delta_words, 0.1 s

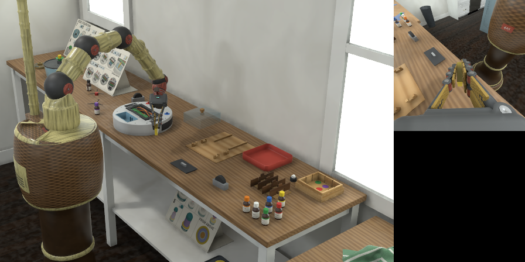R -205 1253 2776, -3 57 -82, -100 1 5, 13. Base. Camera 1400, 0 42 91, 100 0 0

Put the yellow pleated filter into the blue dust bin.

R left 13 up 1 away 21 ccw 9 close 13 B500500500
